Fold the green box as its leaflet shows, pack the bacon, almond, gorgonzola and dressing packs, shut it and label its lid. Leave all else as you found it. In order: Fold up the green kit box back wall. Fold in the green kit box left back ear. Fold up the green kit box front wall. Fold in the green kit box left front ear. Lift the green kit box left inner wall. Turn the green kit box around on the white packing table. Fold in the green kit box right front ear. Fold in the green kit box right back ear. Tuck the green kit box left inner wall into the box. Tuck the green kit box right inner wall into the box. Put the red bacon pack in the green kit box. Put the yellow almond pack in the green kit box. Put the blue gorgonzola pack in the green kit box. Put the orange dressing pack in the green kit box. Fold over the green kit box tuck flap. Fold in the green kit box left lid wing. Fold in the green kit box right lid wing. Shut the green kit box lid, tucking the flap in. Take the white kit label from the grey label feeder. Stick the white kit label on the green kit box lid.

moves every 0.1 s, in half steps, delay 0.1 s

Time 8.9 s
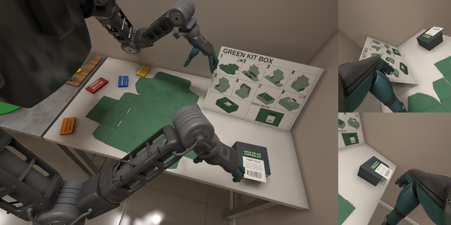C552 R543619299500600501597500477096t515488623i521606624m504606625r487607622e447613267 L538608400500600500403500524096t515512623i521394624m504394625r487393622e459614452

hold
R500496500 L500496500
R500488500e500488500 L500488500e500488500
R500474500e500474500 L500474500e500474500
R500462500e500462500 L500462500e500462500
R500452500e502458501 L500452500e504458500
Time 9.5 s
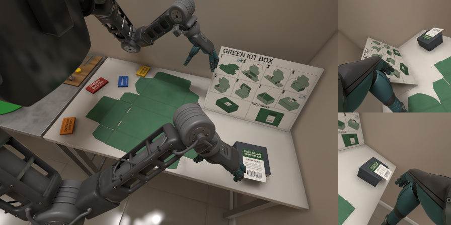C552 R543616299500600501597500477096t515488623i521606624m504606625r487607622e447610267 L538605400500600500403500524096t515512623i521394624m504394625r487393622e459611452

R500448500e504454500 L500448500e507454499
R502450501e504454500 L502450501e504454500
R500456500e500456500 L500456500e500456500
R500458500e500456500 L500458500e500456500
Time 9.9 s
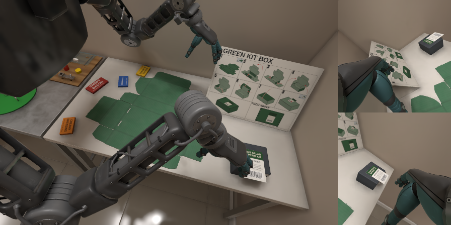C552 R543606299500600501597500477096t515488623i521606624m504606625r487607622e448601266 L538595400500600500403500524096t515512623i521394624m504394625r487393622e460602452

R500458500e500456500 L500458500e500456500
R500456500e500456500 L500456500e500456500
R500456500e500456500 L500456500e500456500
R500456500e500456500 L500456500e500456500
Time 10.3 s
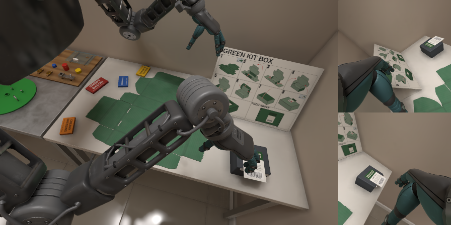C552 R543597299500600501597500477096t515488623i521606624m504606625r487607622e448592266 L538586400500600500403500524096t515512623i521394624m504394625r487393622e460593452

R500458500e500456500 L500458500e498456499
R500458500e500456500 L500458500e498456499
R500458500e499458502 L500458500e498456499
R500456500e500456500 L500456500e500456500
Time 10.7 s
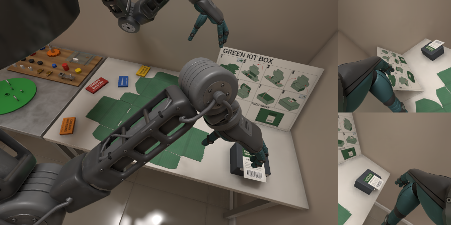C552 R543588299500600501597500477096t515488623i521606624m504606625r487607622e448583266 L538577400500600500403500524096t515512623i521394624m504394625r487393622e460584452

R500456500e500456500 L500458500e500456500
R500462500e498458499 L500464500e495458502
R500474500e494464499 L500474500e490464502
Re496480500 Le493480501
